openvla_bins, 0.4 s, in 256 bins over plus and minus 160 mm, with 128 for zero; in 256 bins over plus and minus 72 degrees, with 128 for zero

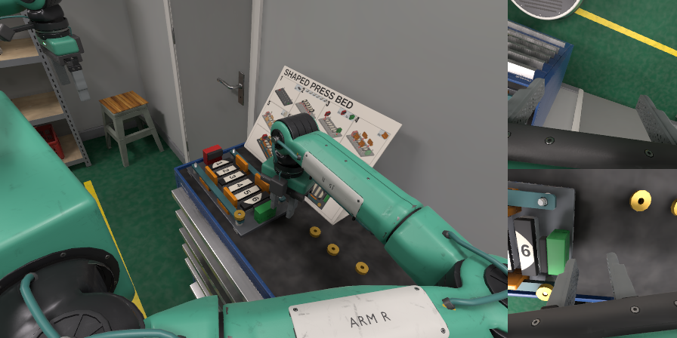R 68 93 681, -5 77 64, 79 42 -45, 35. L -442 -201 700, -5 77 64, -73 -47 50, 110. Base. Camera 593, 5 -76 -64

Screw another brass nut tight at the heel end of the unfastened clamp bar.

179 142 133 131 73 82 80 128 128 128 128 128 128 255 128 128 128
